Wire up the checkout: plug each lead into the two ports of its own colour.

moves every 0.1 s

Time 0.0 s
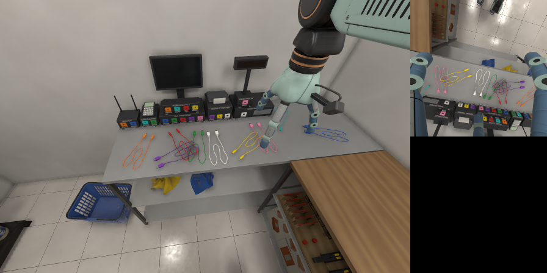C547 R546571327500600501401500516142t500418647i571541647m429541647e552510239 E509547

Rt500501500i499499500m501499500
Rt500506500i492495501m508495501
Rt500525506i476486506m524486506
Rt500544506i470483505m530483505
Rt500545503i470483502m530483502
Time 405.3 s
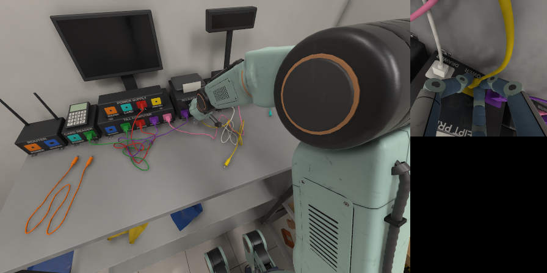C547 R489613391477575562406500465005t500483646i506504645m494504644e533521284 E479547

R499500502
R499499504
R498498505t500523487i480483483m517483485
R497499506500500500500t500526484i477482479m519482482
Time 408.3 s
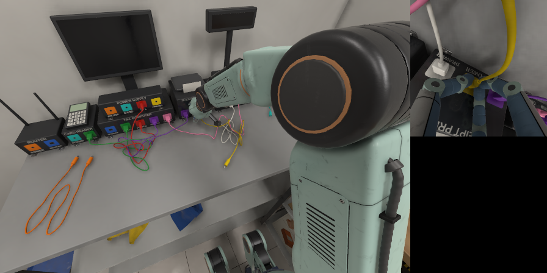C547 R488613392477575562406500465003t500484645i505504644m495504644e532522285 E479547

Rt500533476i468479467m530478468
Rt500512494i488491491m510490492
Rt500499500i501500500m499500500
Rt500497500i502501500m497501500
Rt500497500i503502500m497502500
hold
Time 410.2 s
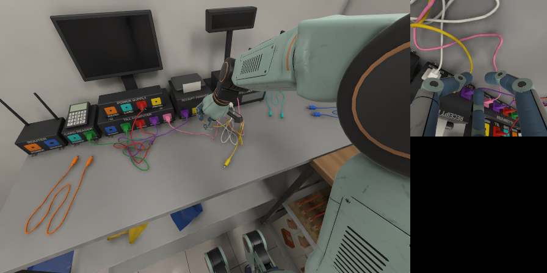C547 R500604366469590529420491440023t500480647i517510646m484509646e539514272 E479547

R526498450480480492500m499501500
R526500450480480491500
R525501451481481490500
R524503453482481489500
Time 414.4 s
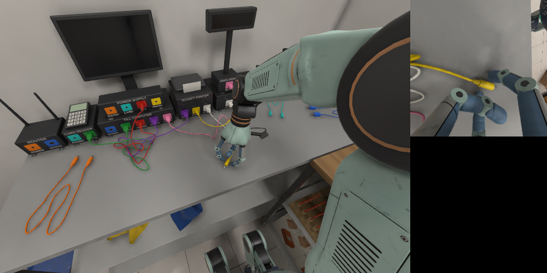C547 R520619334488597481448478417036t500528603i521512647m479513647e540515273 E479547

R500504500
R500504500
R500500500
Rm500499500
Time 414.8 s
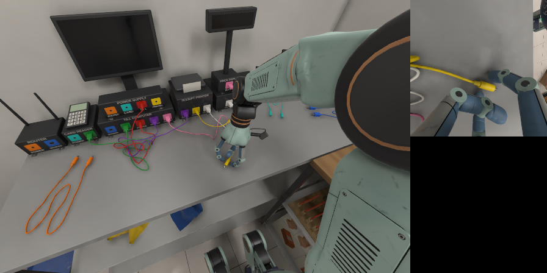C547 R520620335488597481448478417036t500528602i522512647m479513647e540515273 E479547

hold
hold
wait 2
R500499500
hold
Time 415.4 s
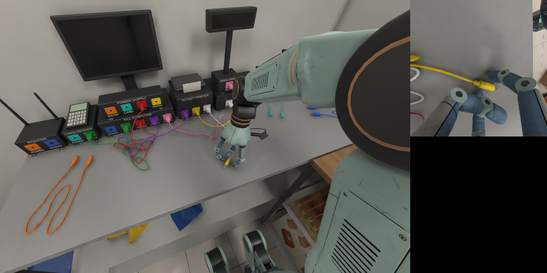C547 R520620335488597481448478417036t500528602i522512647m478512647e540515273 E479547

R500499500
hold
hold
hold
Ri484491498m517491497
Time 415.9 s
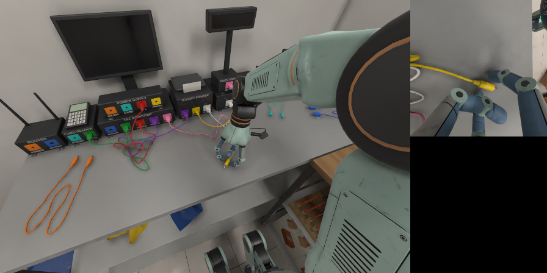C547 R520619335488597481448478417035t500528603i521512647m479512647e540515273 E479547

Ri479488492m520489493
Ri479488491m521488492
Ri482490488m518490489
R500500500i476490483m523490484
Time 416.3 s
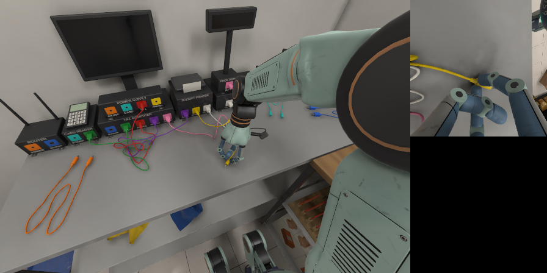C547 R520619334488597481448478417016t500528603i510501644m490500644e540515273 E479547

Ri475492482
Ri475495483m523495486
Ri476497484m523498486
hold
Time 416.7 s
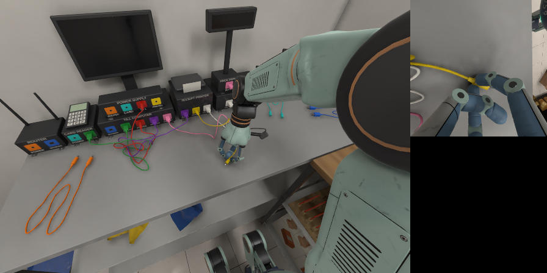C547 R520619334488597481448478417016t500528603i509498643m490497643e540514273 E479547

hold
R500495500
R499488500500501500500
R496479501500504500500
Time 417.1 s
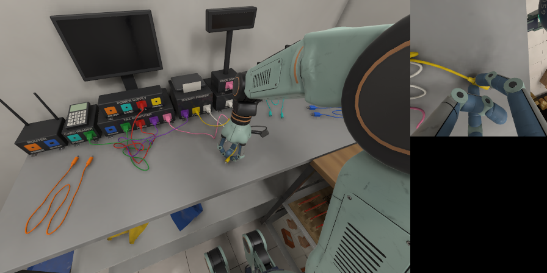C547 R520616334488597481447478418016t500528602i509498643m490497643e541514272 E479547

R490470503500507500500
R483467506500512500500
R476468507500516500500
R471472509500518500500
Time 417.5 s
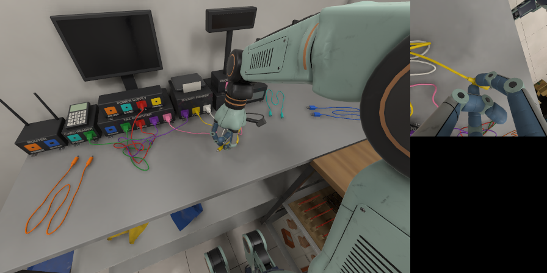C547 R512602337485598484432478430016t500528603i509498643m490497643e541513268 E479547

R467476510500518501500
R463482511500518501500
R461487511500518500500
R460492511500518500500
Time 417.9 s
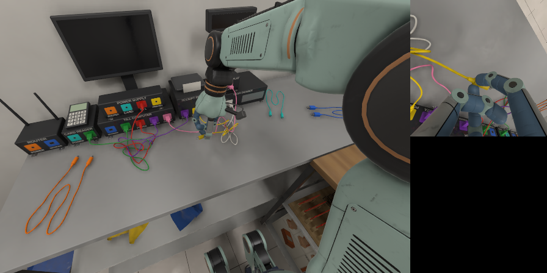C547 R495595342481598489416478451016t500528602i509498643m490497643e539514270 E479547

R459496512500518501500
R458499512500517501500
R459499512500514501500
R459499512500509500500
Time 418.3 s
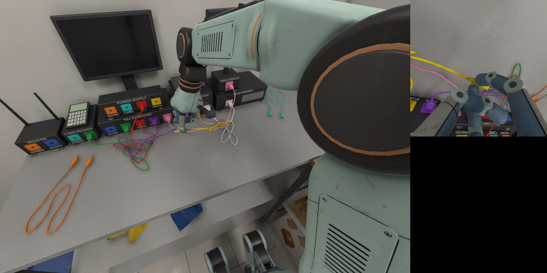C547 R477594347479597493407478471016t500528603i509498643m490497643e534517276 E479547

R459499512
R460499512500501501500
R462498511
R467498509
